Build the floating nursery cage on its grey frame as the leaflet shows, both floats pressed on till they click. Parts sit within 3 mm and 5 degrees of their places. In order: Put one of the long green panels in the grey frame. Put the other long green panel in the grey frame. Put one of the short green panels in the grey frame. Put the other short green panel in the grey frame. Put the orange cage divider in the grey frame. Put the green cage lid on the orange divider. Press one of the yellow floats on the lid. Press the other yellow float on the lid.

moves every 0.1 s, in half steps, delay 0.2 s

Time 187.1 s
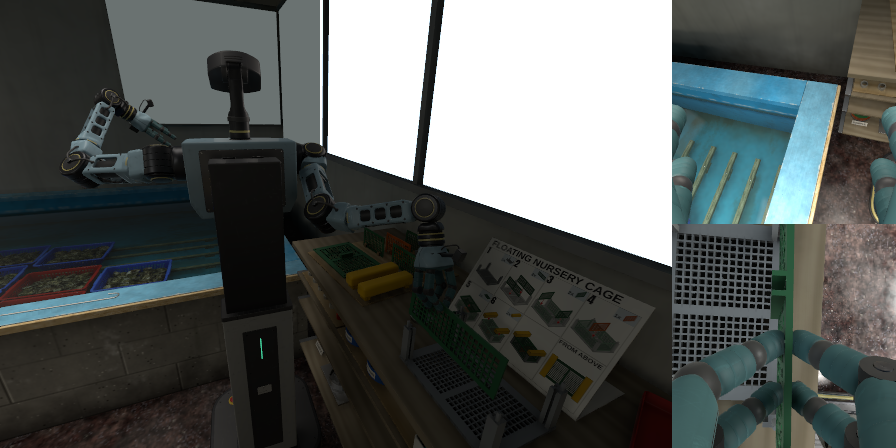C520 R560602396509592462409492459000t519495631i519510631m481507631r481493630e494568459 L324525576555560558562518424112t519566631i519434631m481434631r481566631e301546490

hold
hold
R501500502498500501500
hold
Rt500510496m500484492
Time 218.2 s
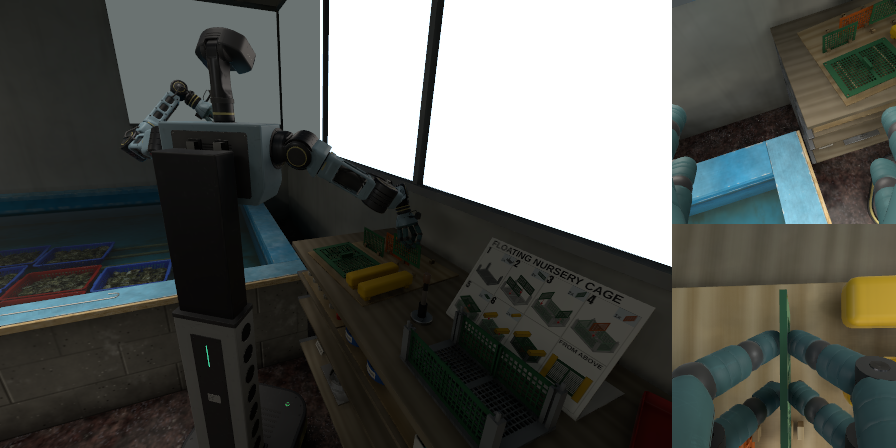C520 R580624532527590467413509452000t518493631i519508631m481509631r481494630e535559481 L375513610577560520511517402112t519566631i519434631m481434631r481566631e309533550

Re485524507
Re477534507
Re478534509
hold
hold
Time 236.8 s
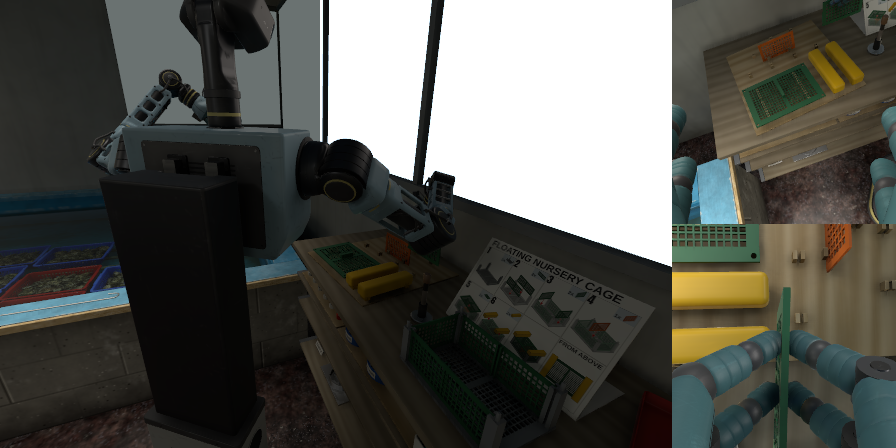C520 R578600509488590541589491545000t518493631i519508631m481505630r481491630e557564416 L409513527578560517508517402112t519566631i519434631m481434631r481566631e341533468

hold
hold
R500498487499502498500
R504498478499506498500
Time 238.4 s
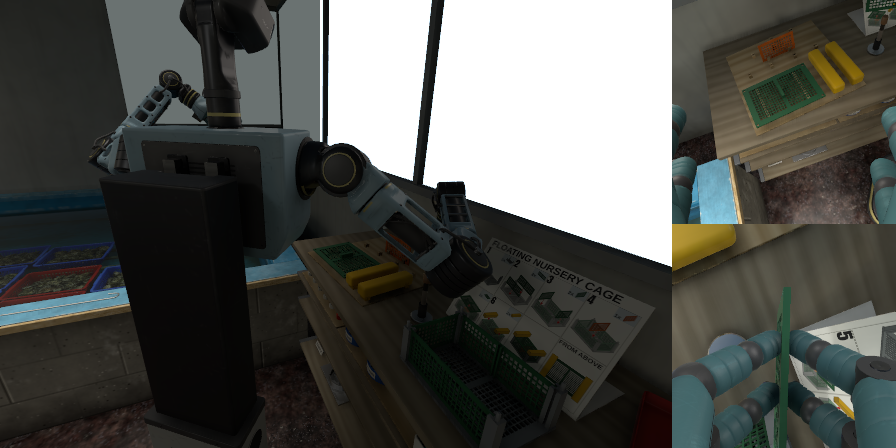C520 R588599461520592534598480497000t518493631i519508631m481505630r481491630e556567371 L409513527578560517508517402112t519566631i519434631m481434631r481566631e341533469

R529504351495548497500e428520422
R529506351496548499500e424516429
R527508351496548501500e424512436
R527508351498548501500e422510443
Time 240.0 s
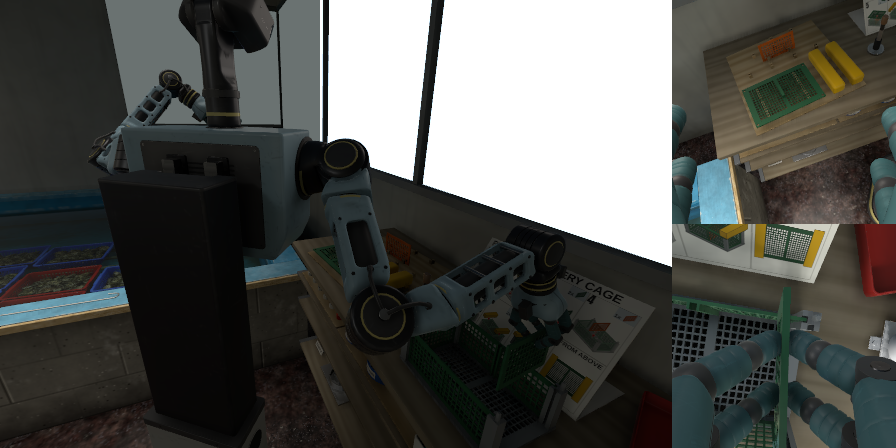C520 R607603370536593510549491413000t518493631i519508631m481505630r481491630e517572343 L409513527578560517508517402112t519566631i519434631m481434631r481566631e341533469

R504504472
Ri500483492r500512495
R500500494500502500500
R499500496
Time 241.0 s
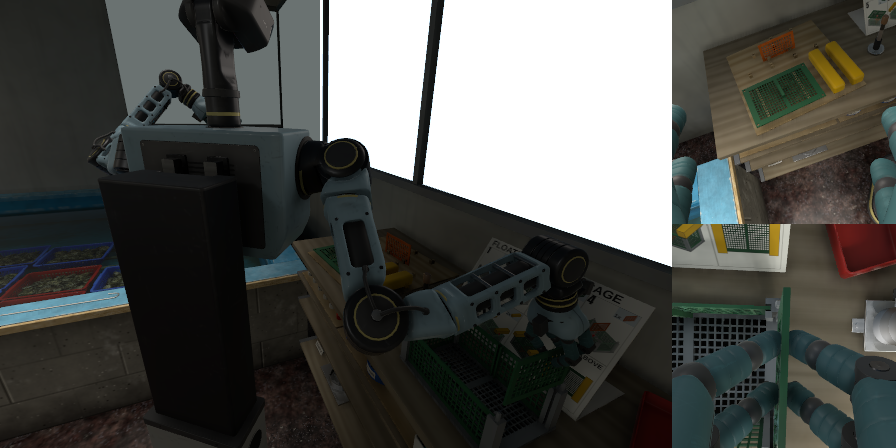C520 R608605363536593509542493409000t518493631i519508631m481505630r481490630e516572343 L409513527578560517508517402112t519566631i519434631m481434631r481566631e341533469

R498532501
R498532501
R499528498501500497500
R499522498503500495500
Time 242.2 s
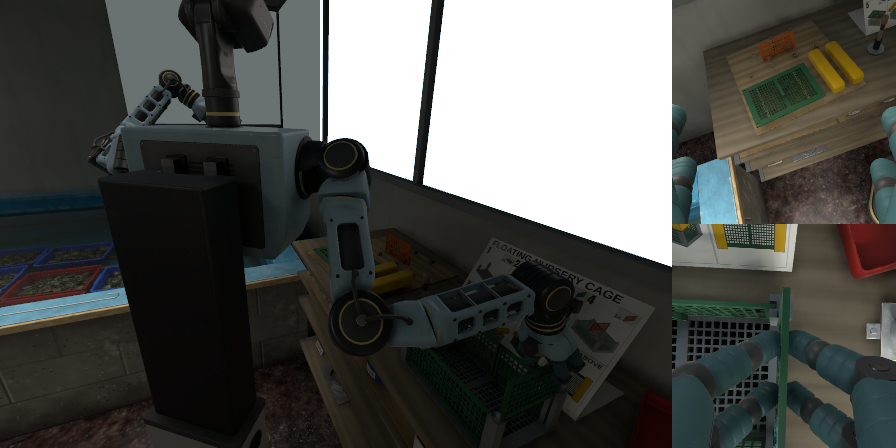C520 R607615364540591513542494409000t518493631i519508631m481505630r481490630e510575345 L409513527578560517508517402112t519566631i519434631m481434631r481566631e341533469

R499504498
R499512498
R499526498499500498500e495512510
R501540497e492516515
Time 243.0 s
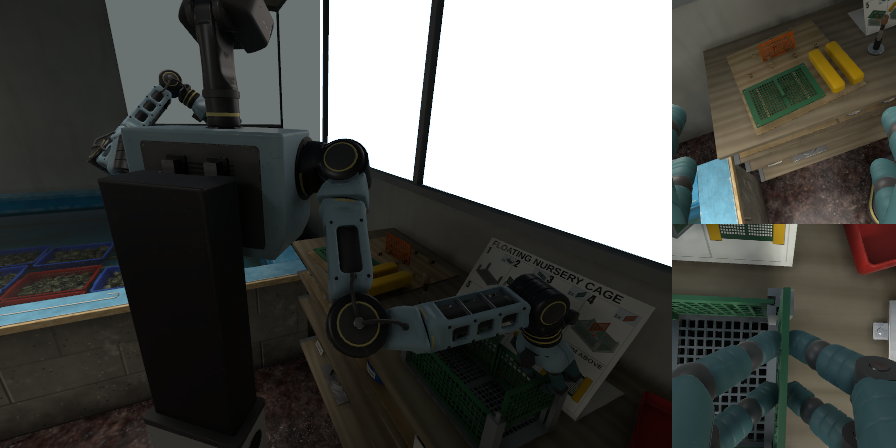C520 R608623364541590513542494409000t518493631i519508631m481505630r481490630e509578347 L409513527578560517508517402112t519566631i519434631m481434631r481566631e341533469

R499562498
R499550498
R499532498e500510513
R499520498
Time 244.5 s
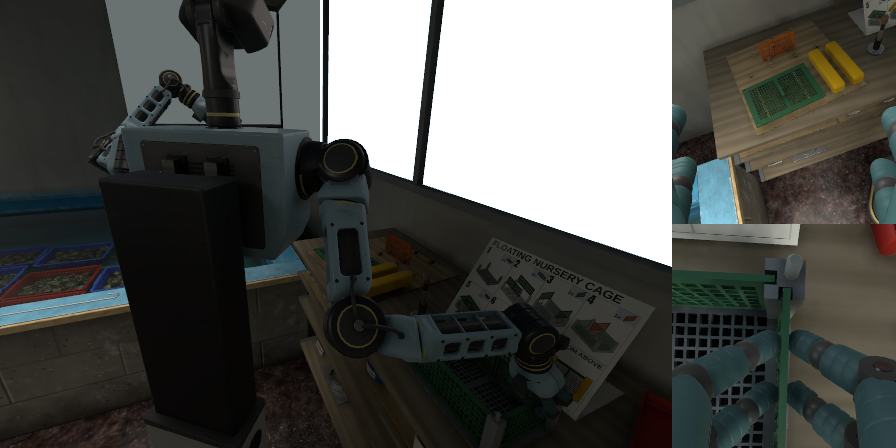C520 R607633364541590513542494409005t518489631i519511631m481509631r481487631e509579349 L409513527578560517508517402112t519566631i519434631m481434631r481566631e341533469

R499374498m500508500r500495500e513476475
R499374498e519474473
R499384498e523472474
R500410500e521478481
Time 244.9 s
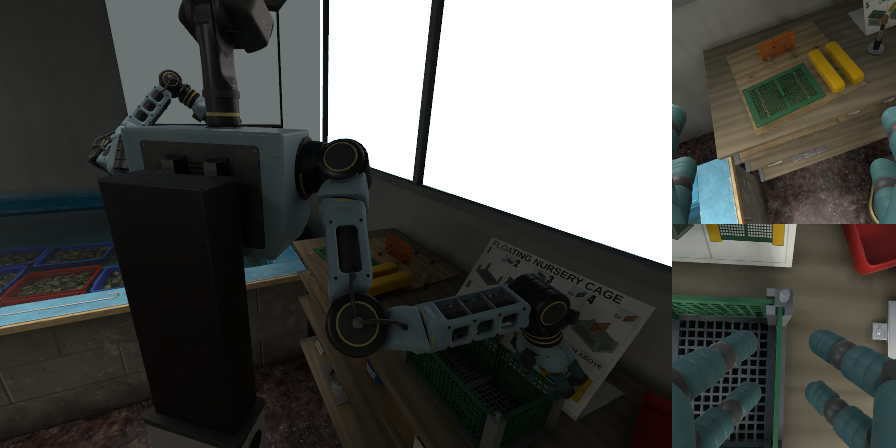C520 R607615363541590513542494409031t518476631i519524631m481523631r481476631e510575345 L409513527578560517508517402112t519566631i519434631m481434631r481566631e341533469

R500436500
R500464500
hold
hold
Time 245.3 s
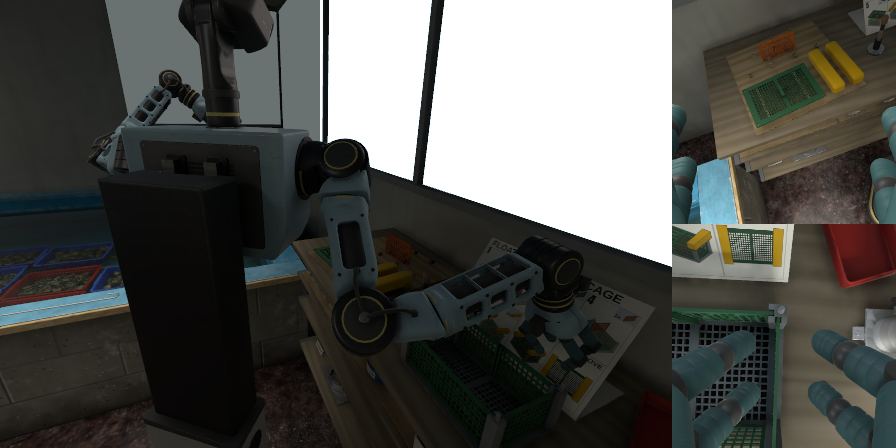C520 R607600363541590513542494409032t518476631i519524631m481524631r481476631e513572342 L409513527578560517508517402112t519566631i519434631m481434631r481566631e341533469

hold
hold
B502500503
B509501513
B520502528
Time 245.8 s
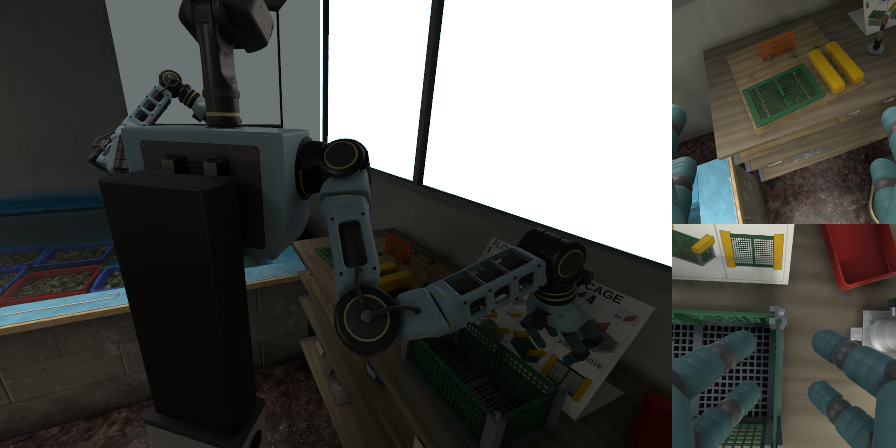C520 R607599364541590513542494409032t518476631i519524631m481524631r481476631e513572342 L409513527578560517508517402112t519566631i519434631m481434631r481566631e341533469

B531503544
B540505557
B547506566
B552507573
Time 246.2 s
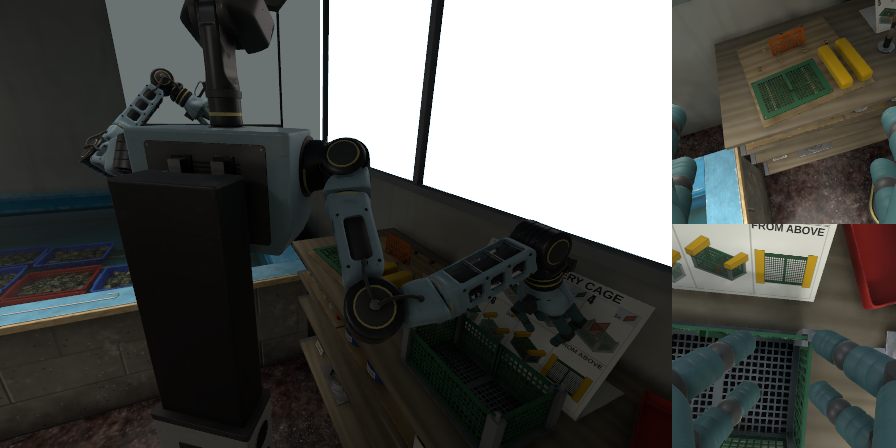C520 R611599386540590518550495414032t518476631i519524631m481524631r481476631e520572362 L398512530576560525517518403112t519566631i519434631m481434631r481566631e334533468

B554508576
B554508577
B551508573
B547507567
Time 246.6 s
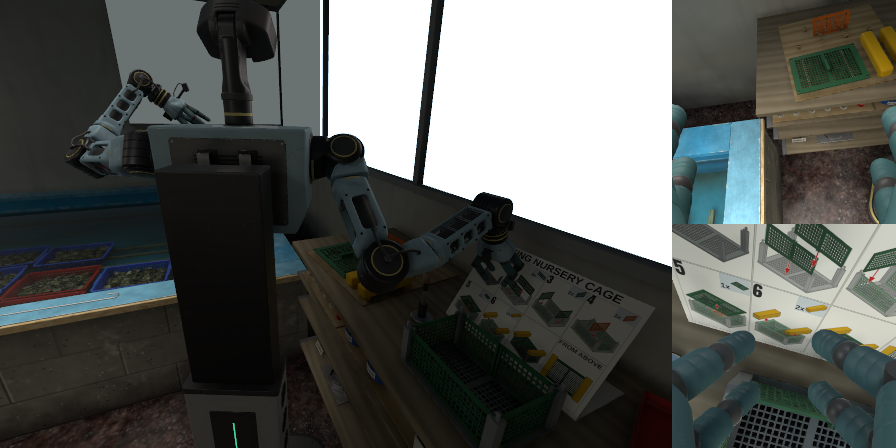C520 R610599444535590525567494426032t518476631i519524631m481524631r481476631e526572400 L372513541569560540537517409112t519566631i519434631m481434631r481566631e322533465

B540506558
B532504546
B522502531
B511501515
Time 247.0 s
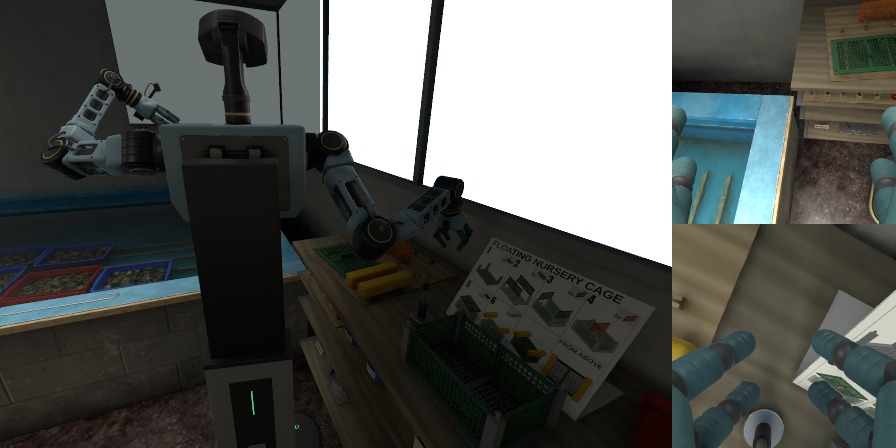C520 R598599493530590531579494440032t518476631i519524631m481524631r481476631e525572431 L346513545561560551553517417112t519566631i519434631m481434631r481566631e313533460

hold
hold
hold
R501500502
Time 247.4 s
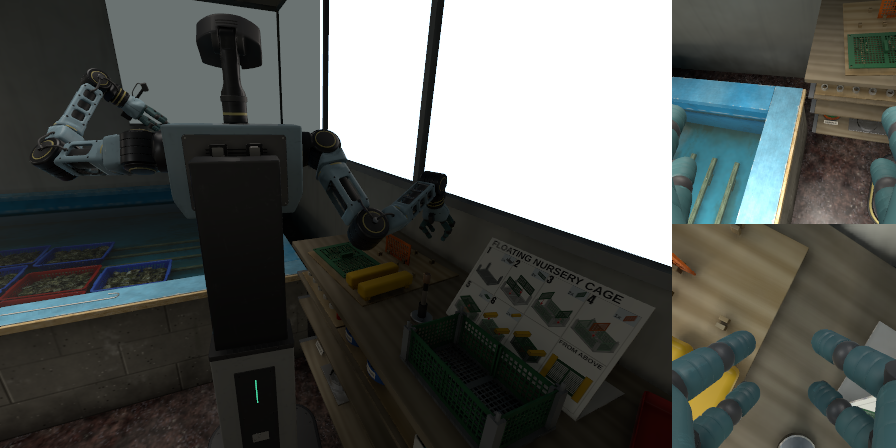C520 R594599502529590532582494443032t518476631i519524631m481524631r481476631e524572436 L341513544559560554556517419112t519566631i519434631m481434631r481566631e311533459

hold
hold
hold
hold
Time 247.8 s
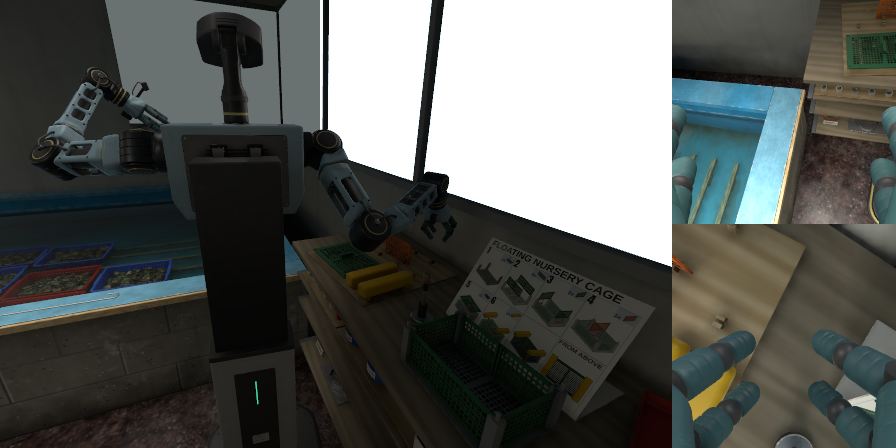C520 R595599502529590532582494443032t518476631i519524631m481524631r481476631e524572436 L341513544559560554556517419112t519566631i519434631m481434631r481566631e311533459

hold
hold
hold
hold
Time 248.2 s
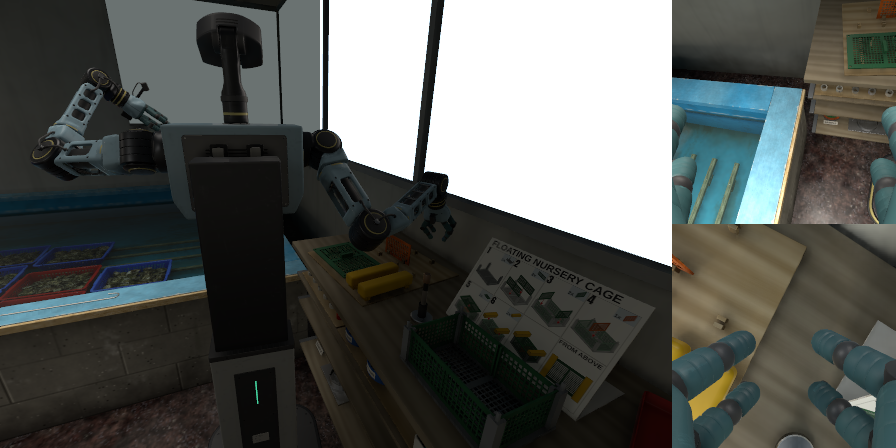C520 R595599502529590532582494443032t518476631i519524631m481524631r481476631e524572436 L341513543559560554556517419112t519566631i519434631m481434631r481566631e311533459

R498500507500498500500
R496500514498494501500
R491502530498486501500
R485504546496480501500
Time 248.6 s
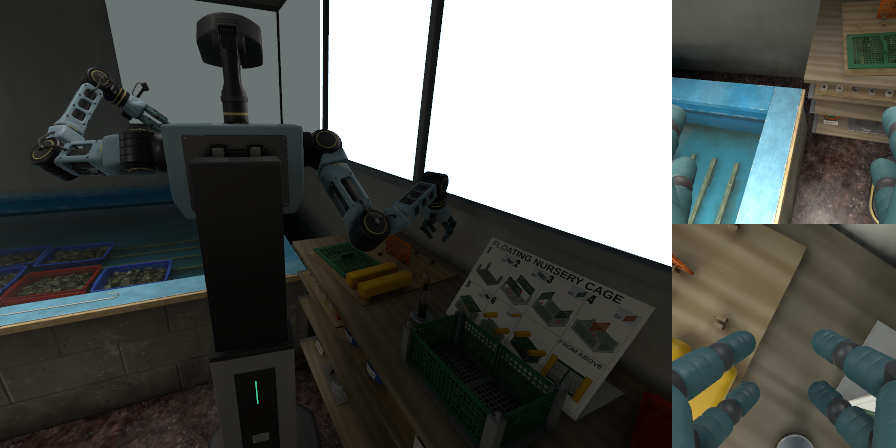C520 R594599503529590532582494443032t518476631i519524631m481524631r481476631e524572437 L341513544559560554556517419112t519566631i519434631m481434631r481566631e311533459

R480508569496472501500
R475510587496464501500
R468514600496458501500e544498547
R466518607496454501500e544498555
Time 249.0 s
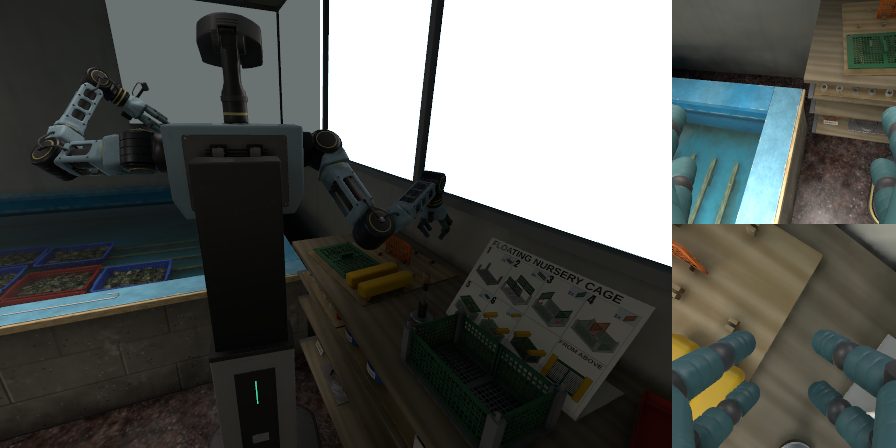C520 R592600511524591533588493453032t518476631i519524631m481524631r481476631e529571440 L341513544559560554556517419112t519566631i519434631m481434631r481566631e311533459

R465524611496454501500e544498562
R466528613498452501500e545496564
R465534611498452501500e542496567
R465538611500452500500
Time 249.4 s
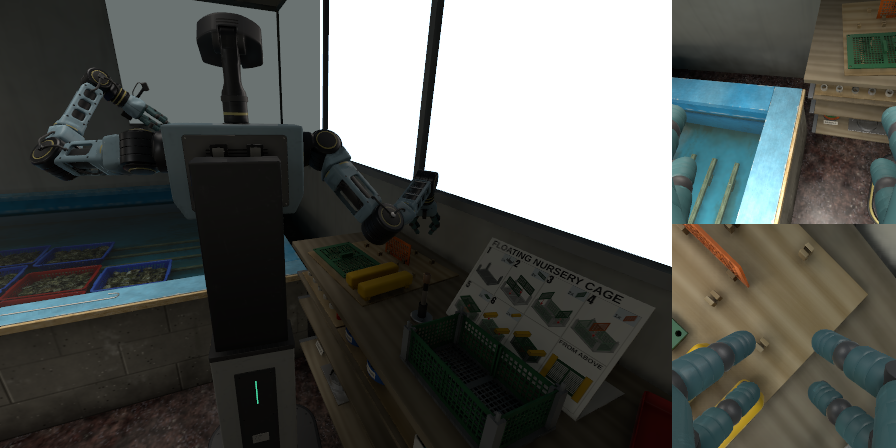C520 R586603529515592536597493477032t518476631i519524631m481524631r481476631e537571449 L341513544559560554556517419112t519566631i519434631m481434631r481566631e311533459

R463542612503452501500
R463546612503452501500
R465548611504452501500
R465550611506454500500e518494591
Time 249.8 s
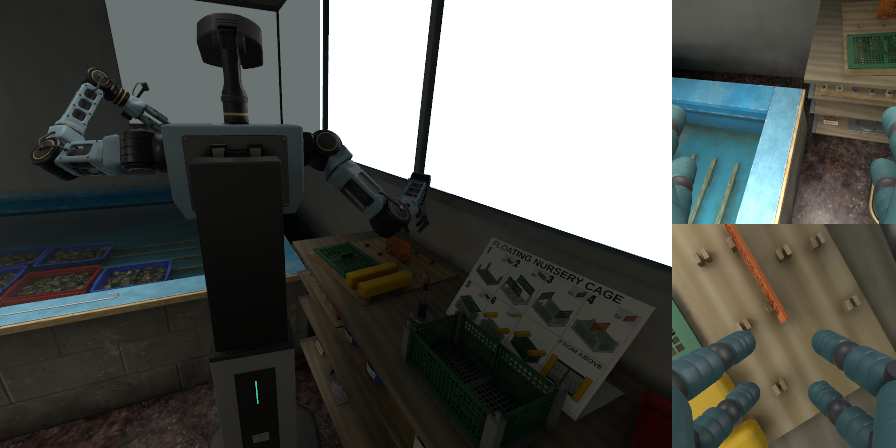C520 R580610548505592538600493504032t518476631i519524631m481524631r481476631e543569461 L341513544559560554556517419112t519566631i519434631m481434631r481566631e311533459

R467552609506454500500e510496593
R467550602508456500500e504496595
R472546590506462498500e498496589
R477538574506470498500
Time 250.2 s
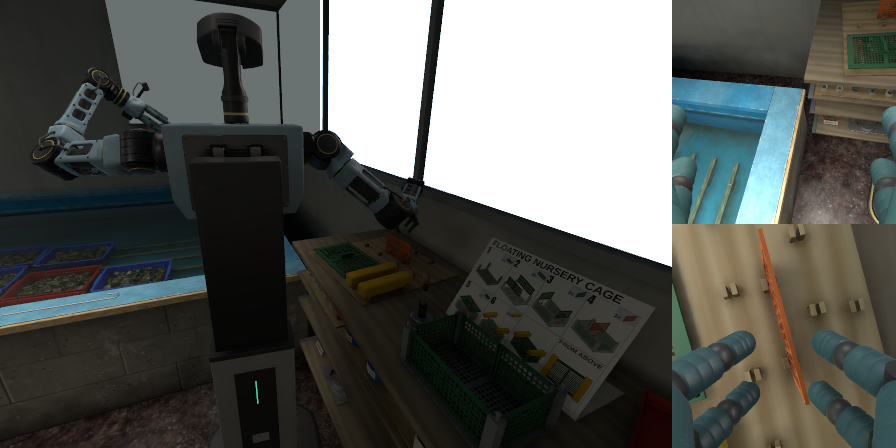C520 R574619566494592539595494530032t518476631i519524631m481524631r481476631e546568477 L341513544559560554556517419112t519566631i519434631m481434631r481566631e311533459

R483526553506478498500
R490516535506484498500
R493508517
hold
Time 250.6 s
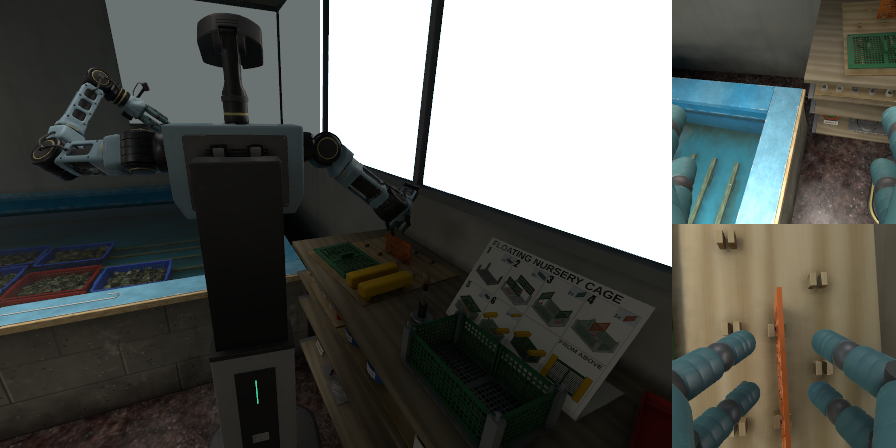C520 R570625578488591540589492545032t518476631i519524631m481524631r481476631e545567487 L341513544559560554556517419112t519566631i519434631m481434631r481566631e311533459

hold
hold
R499498498
hold
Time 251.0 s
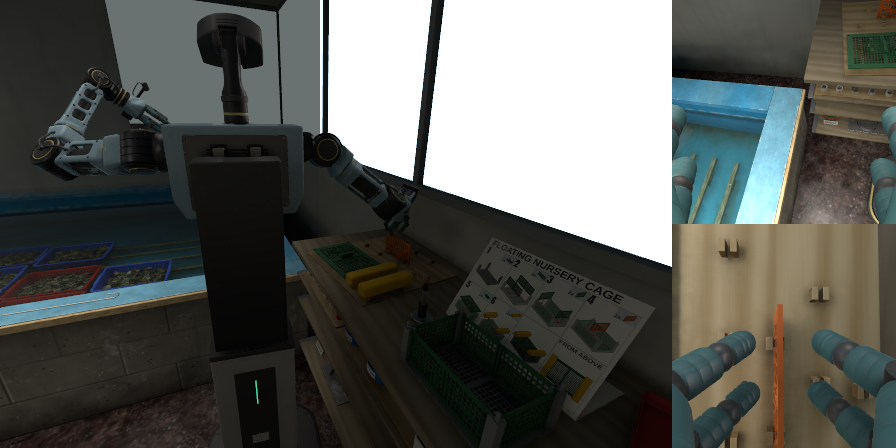C520 R570626580487590541587491548032t518476631i519524631m481524631r481476631e545567488 L341513544559560554556517419112t519566631i519434631m481434631r481566631e311533459

hold
R499498498
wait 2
R499512496t500505500i500495500m500496500r500505500
R499526496501500502500
R499540496t500505500i500495500m500496500
R501546496t500505500i500495500m500496500r500505500
R499544496t500505500i500495500m500496500r500505500
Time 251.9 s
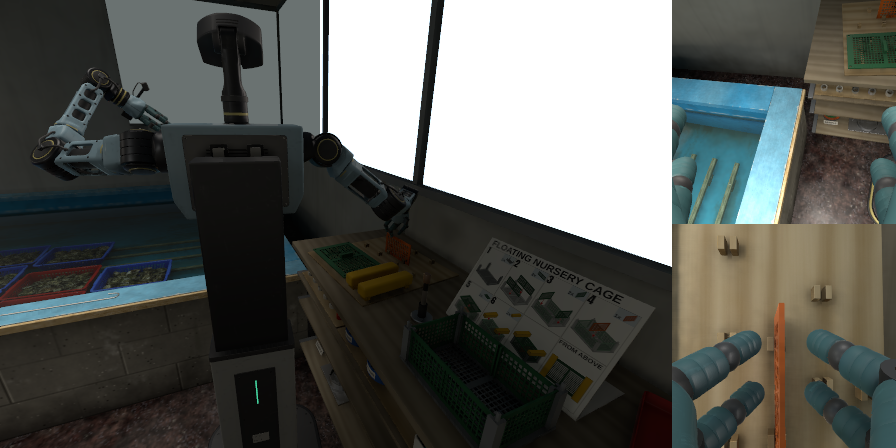C520 R570629580486590541587491548023t518480631i519520631m481520631r481480631e544568489 L341513544559560554556517419112t519566631i519434631m481434631r481566631e311533459

R499538496t500505500i500495500m500496500r500505500
Rt500505500i500495500m500496500r500505500
R499512498t500505500i500495500m500496500r500505500
Rt500505500i500495500m500496500r500505500
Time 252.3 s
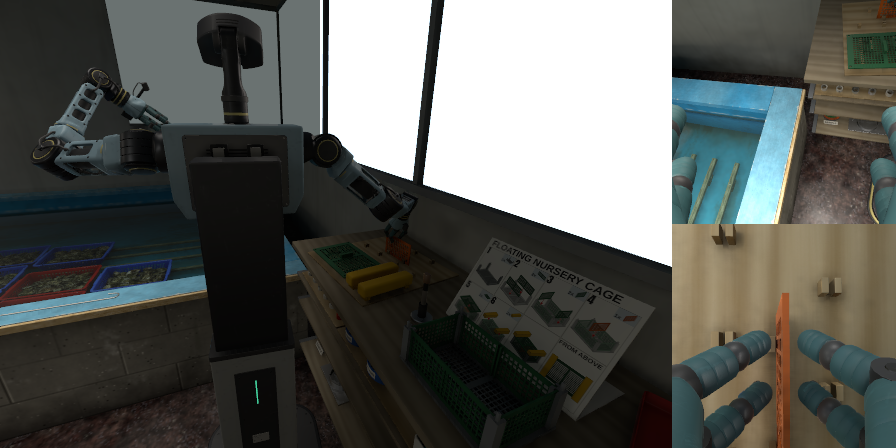C520 R570636579486590541587492548012t518486631i519515631m481516631r481486631e542569491 L341513544559560554556517419112t519566631i519434631m481434631r481566631e311533459

Rt500505500i500495500m500496500r500505500
Rt500505500i500495500m500496500r500505500
Rt500505500i500495500m500496500r500505500
Rt500501500i500500499m500498501r500500499
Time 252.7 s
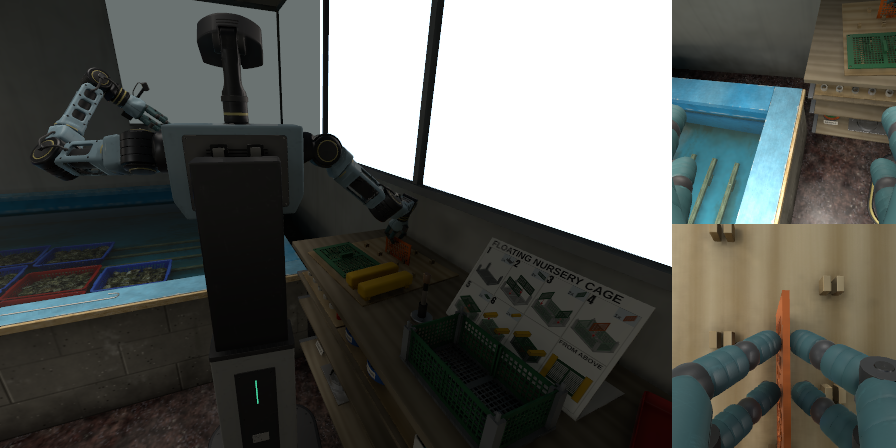C520 R570636580486590541587492548002t518492631i519510632m481511631r481491631e542570491 L341513544559560554556517419112t519566631i519434631m481434631r481566631e311533459

Rt500504498i500492496m500496498r500506497
R501496497t500508496i500485493m500490495r500512494
R501490497t500511494i500481491m500486492r500516492
R501476497
R499462498m500488494
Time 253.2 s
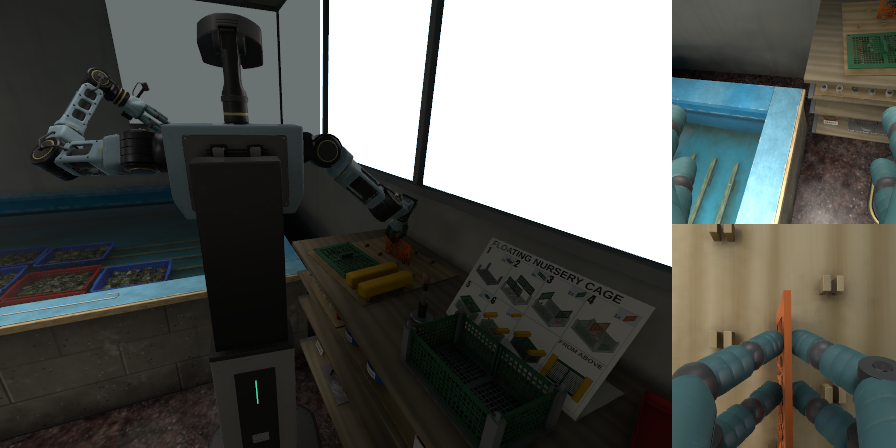C520 R570636580486590541588492548000t518494631i519509631m481508630r481493630e542569491 L341513544559560554556517419112t519566631i519434631m481434631r481566631e311533459

R499446498500500500500i500483492
R499442496e511490488
R499446498
R499458498
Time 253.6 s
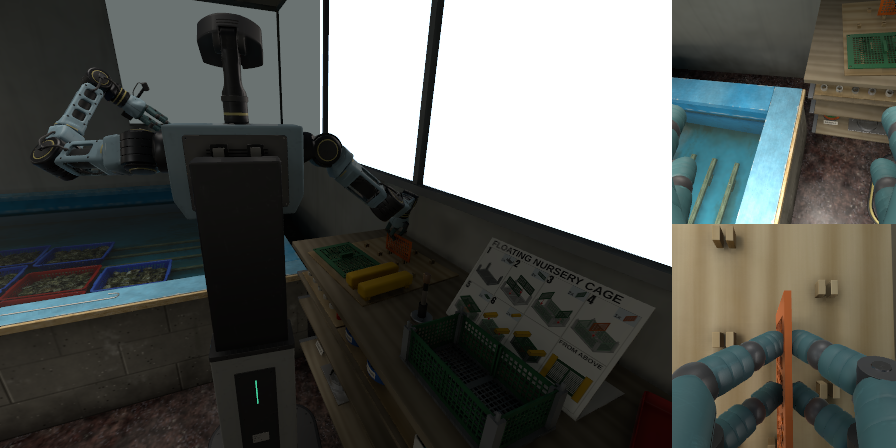C520 R570630580486590541588492547000t518494631i519509631m481508630r481493630e544568489 L341513544559560554556517419112t519566631i519434631m481434631r481566631e311533459

R499474498
hold
hold
hold
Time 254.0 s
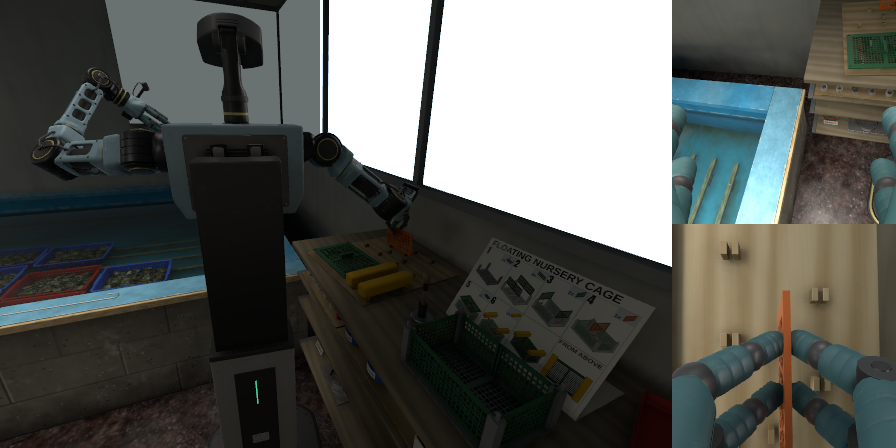C520 R570624580486590541588492548000t518494631i519509631m481508630r481493630e545567488 L341513544559560554556517419112t519566631i519434631m481434631r481566631e311533459

hold
R501492491500502500500
R505484484497504499500
R513468467497506499500
R520452450496510499500
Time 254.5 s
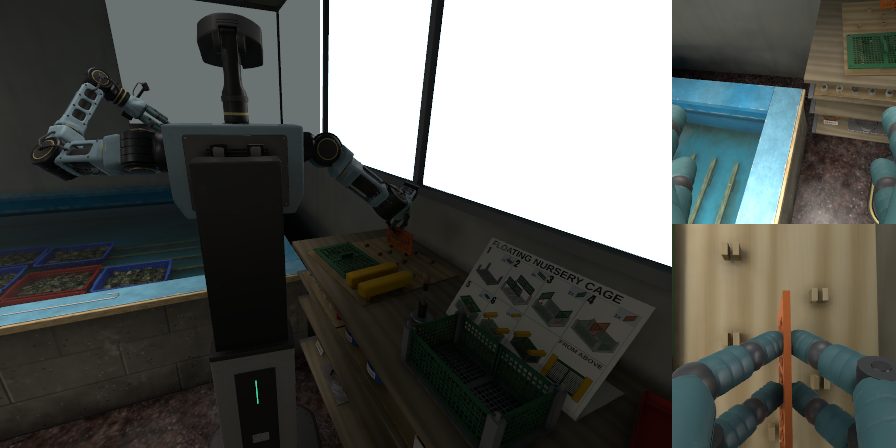C520 R570623579487590541588492547000t518494631i519509631m481508630r481493630e545567487 L341513544559560554556517419112t519566631i519434631m481434631r481566631e311533459

R526434429495514497500
R534420412495520497500e511492427
R536410401492522496500e505494423
R540408391492524496500e500496425
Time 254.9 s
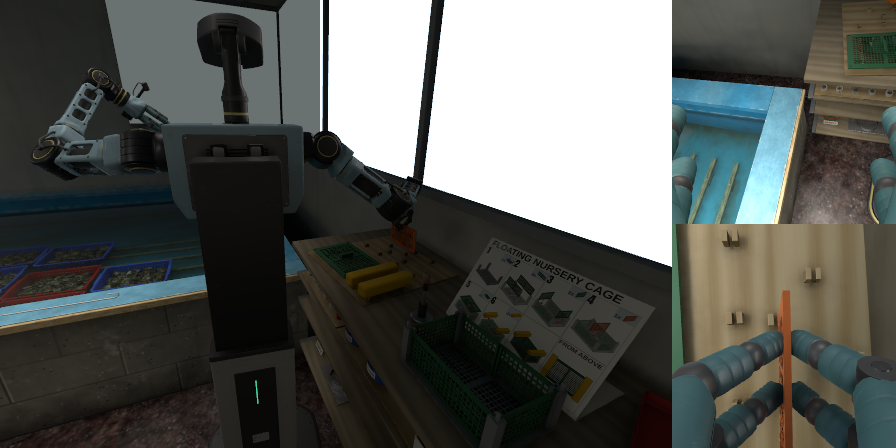C520 R574614569491591540591492541000t518494631i519509631m481508630r481493630e548565478 L341513544559560554556517419112t519566631i519434631m481434631r481566631e311533459

R540410387491526497500e496494428
R541414383492528496500e493494429
R539422377491530499500i500483491r500513493e489496430
R539432371491530499500e483498432
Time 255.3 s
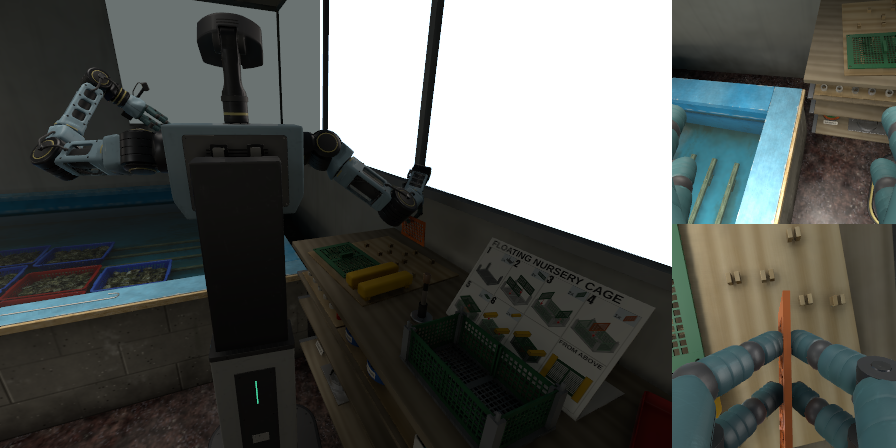C520 R581599552498593537596491528000t518494631i519509631m481508630r481493630e547565465 L341513544559560554556517419112t519566631i519434631m481434631r481566631e311533459

R538446365491532499500
R536456361491534497500
R535470357491536497500
R533480356492536496500
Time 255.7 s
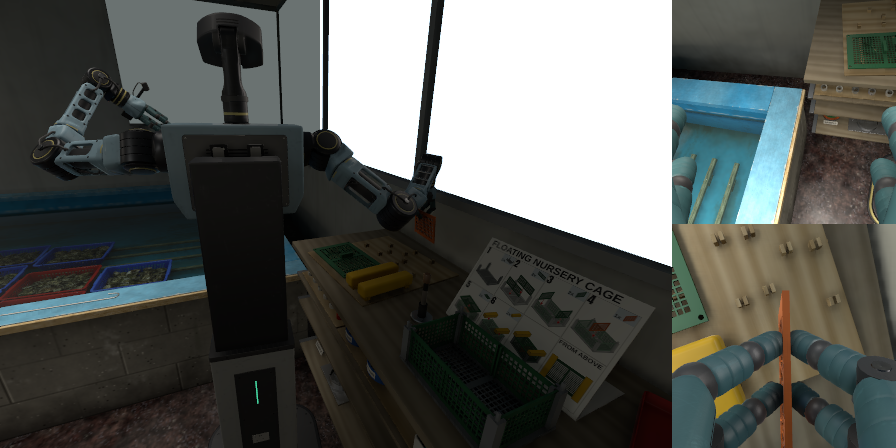C520 R587589531505594533599491511000t518494631i519508631m481508630r481493630e544565454 L341513544559560554556517419112t519566631i519434631m481434631r481566631e311533459

R532490352493538498500e454508433
R529496351493538498500e449508436
R527500349493538498500e446508439
R525504350496540499500e444502440
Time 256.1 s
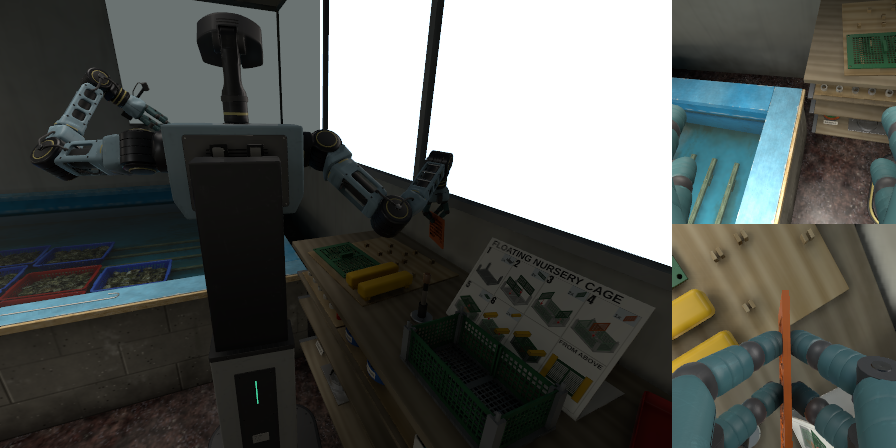C520 R593587508513595528599489491000t518494631i519508631m481508630r481493630e537565442 L341513544559560554556517419112t519566631i519434631m481434631r481566631e311533459

R520506349496540499500e443502444
R518510348496542499500e440502449
R514514349497542499500e440502454
R511518348497542499500e439500458
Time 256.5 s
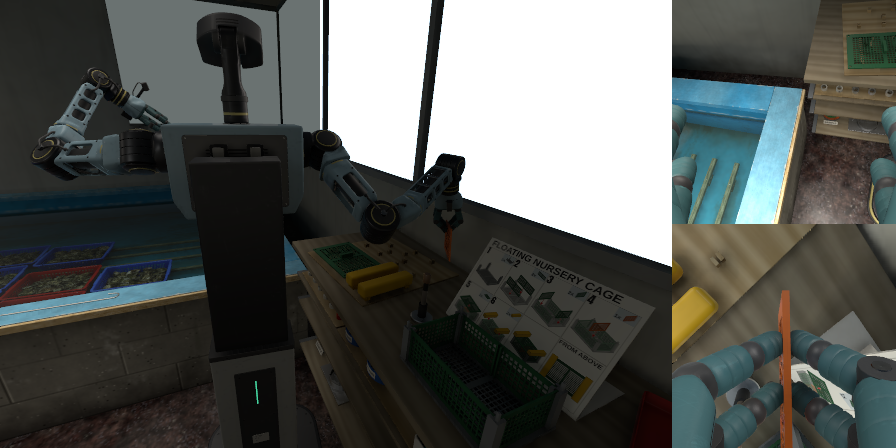C520 R597587484520595523595488470000t518494631i519508631m481508630r481493630e528566433 L341513544559560554556517419112t519566631i519434631m481434631r481566631e311533459

R510522348499542498500e440500462
R508524351499542498500e444500469
R504528352502542499500e446502473
R503530353502542499500e449502478
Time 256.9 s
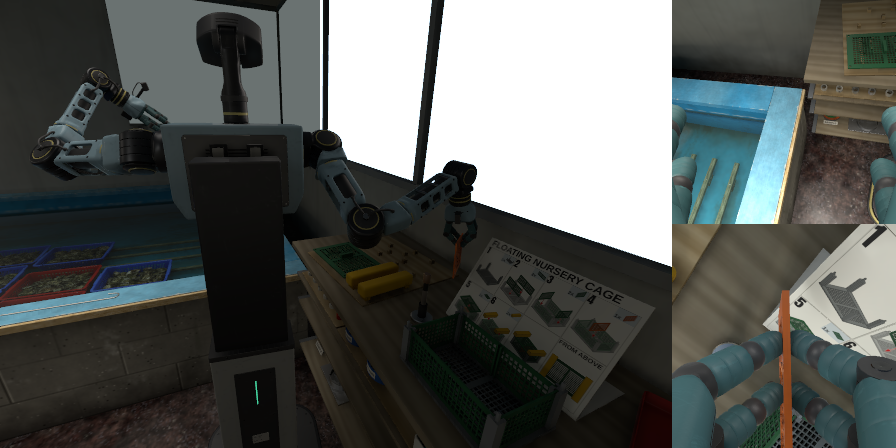C520 R599590459525595518585487449000t518494631i519508631m481508630r481493630e518566426 L341513543559560554556517419112t519566631i519434631m481434631r481566631e311533459

R499534354504542499500e452502481
R497536354503542497500e458500486
R493540356505542496500e463500488
R490540354508542498500e470500491
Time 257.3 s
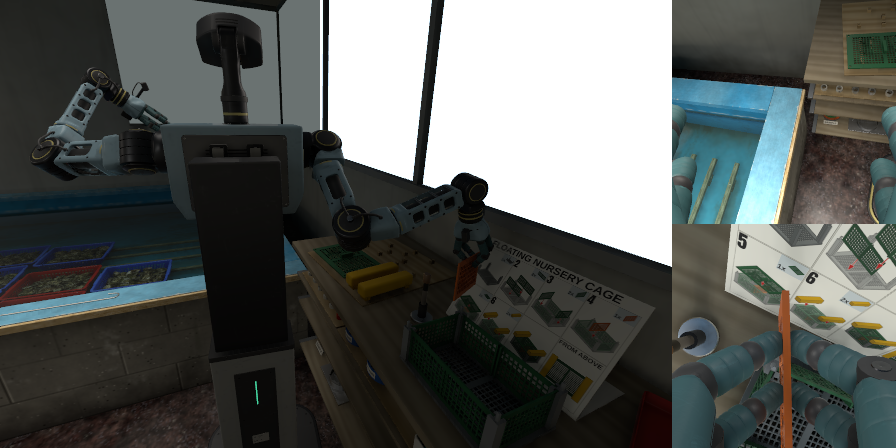C520 R599595435529595514570488430000t518494631i519508631m481508630r481493630e510566423 L341513543559560554556517419112t519566631i519434631m481434631r481566631e311533459

R489542357508542498500e476498491
R489542363508540498500e485496492
R490538380507536496500e489494493
R490532399507530496500e494494495
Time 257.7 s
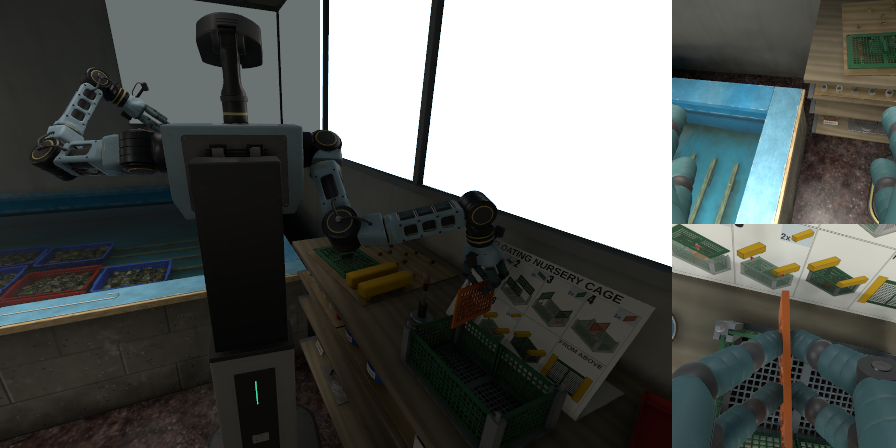C520 R597601412533594511552491415000t518494631i519508631m481508630r481493630e506566422 L341513543559560554556517419112t519566631i519434631m481434631r481566631e311533459

R492524427505522496500e499496496
R493516452504516499500
R498508473
Rr500513494
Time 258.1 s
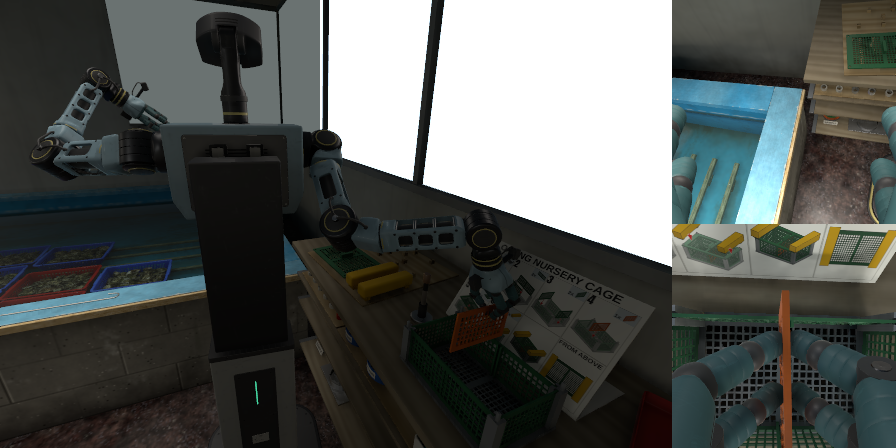C520 R596606398537593510540494408000t518494631i519508631m481508630r481493630e506565421 L341513543559560554556518419112t519566631i519434631m481434631r481566631e311533459

R501502497
hold
hold
hold
hold
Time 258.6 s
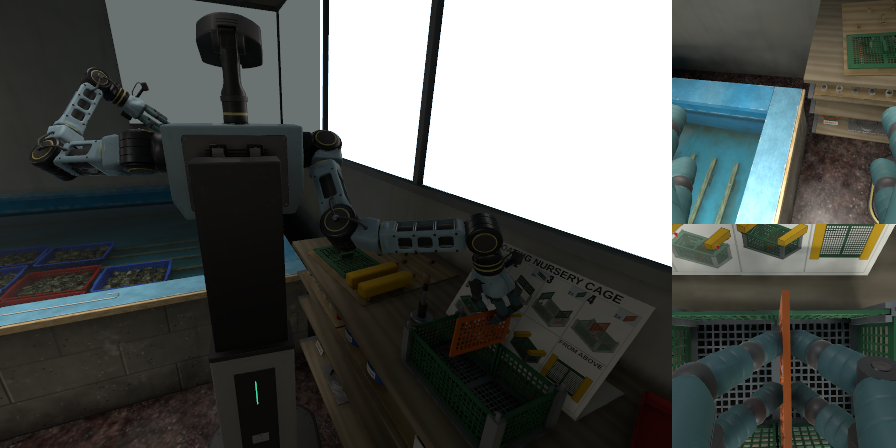C520 R596606396537593509538494408000t518494631i519508631m481508630r481493630e506565421 L341513543559560554556518419112t519566631i519434631m481434631r481566631e311533459

R503502503
hold
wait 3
R498500501
R498502501
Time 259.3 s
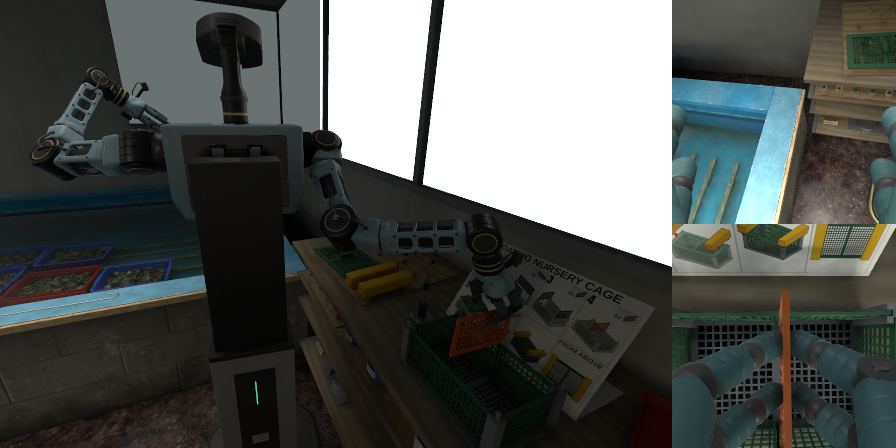C520 R596607397537593509538494408000t518494631i519508631m481508630r481493630e506565421 L341513543559560554556517419112t519566631i519434631m481434631r481566631e311533459

R496508501
R499516503501500502500
R499522503
R501526502
R501524502501500497500
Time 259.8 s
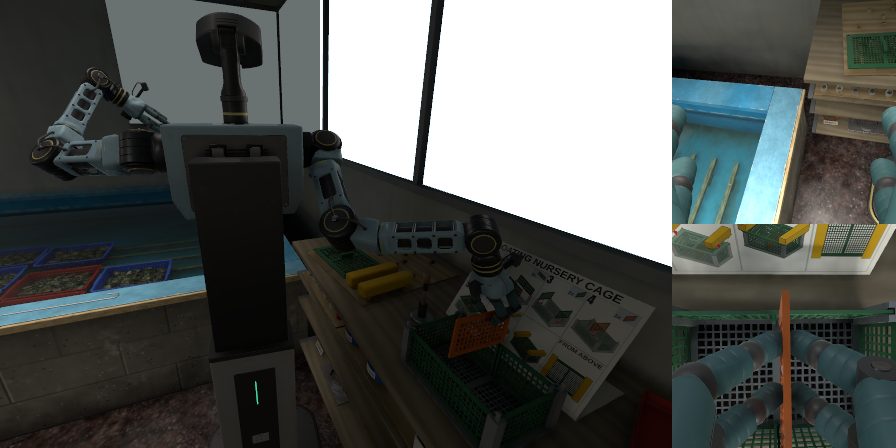C520 R596608397536593509538494408000t518494631i519508631m481508630r481493630e506565421 L341513543559560554556517419112t519566631i519434631m481434631r481566631e311533459

R500522500503500495500
R497518499504500492500
R495518497503500491500
R496514499
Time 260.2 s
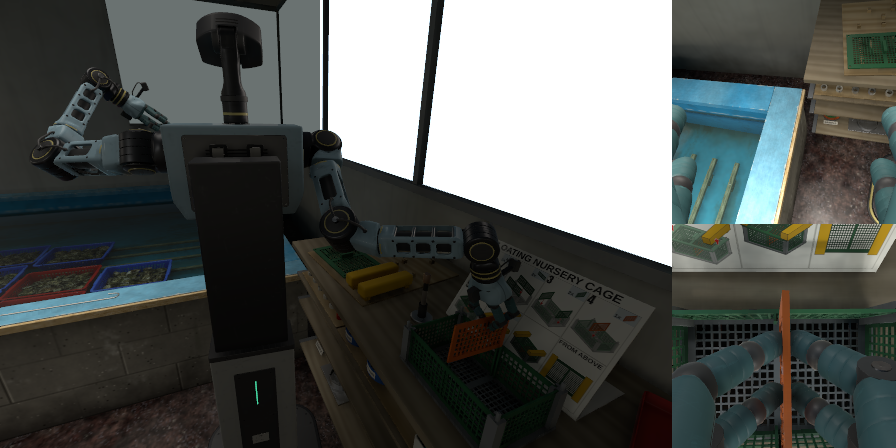C520 R596612397538592510538495408000t518494631i519508631m481508630r481493630e505567422 L341513543559560554556518419112t519566631i519434631m481434631r481566631e311533459

R497512499
R498508501
hold
hold
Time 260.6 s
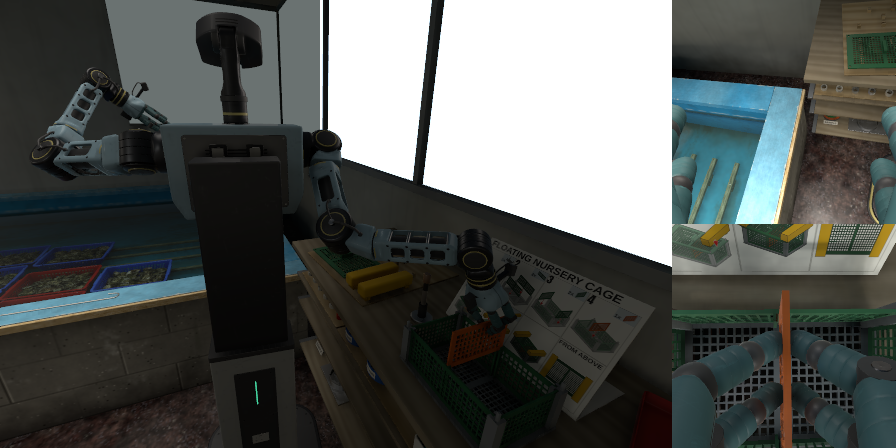C520 R595614397541591511538494407000t518494631i519508631m481508630r481493630e503568422 L341513543559560554556517419112t519566631i519434631m481434631r481566631e311533459

hold
hold
R502504499
R502512499502500499500
R502526499e505510511
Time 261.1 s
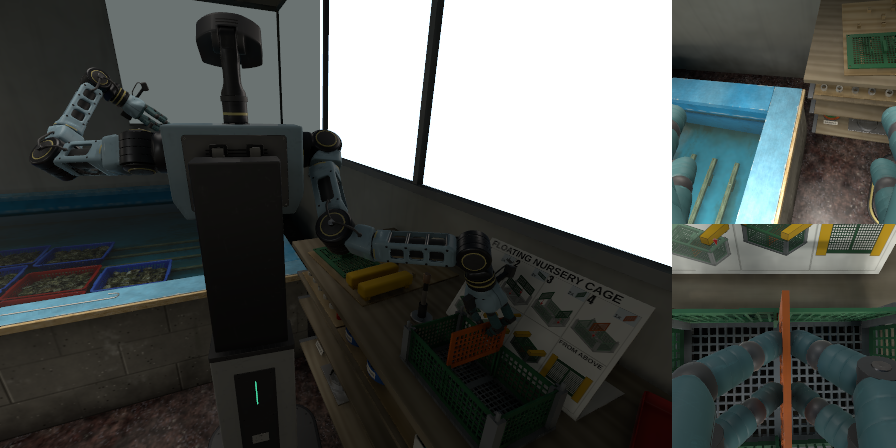C520 R595615397541590511537494407000t518494631i519508631m481508630r481493630e503568423 L341513543559560554556517419112t519566631i519434631m481434631r481566631e311533459

R501542502e507514515
R501558502e509516516
R501570502e509516516
R500574500e514516517
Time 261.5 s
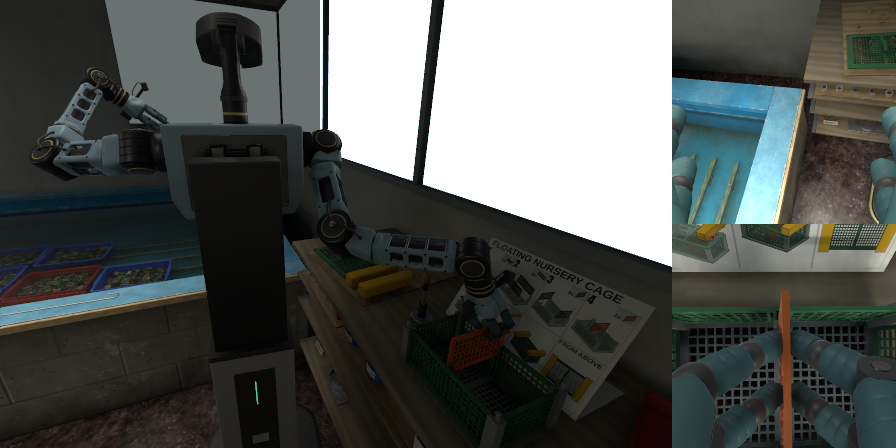C520 R595620397541590512538495407000t518494631i519508631m481508630r481493630e504570424 L341513543559560554556517419112t519566631i519434631m481434631r481566631e311533459

R500572500
R500562500
R501550502
R501534502
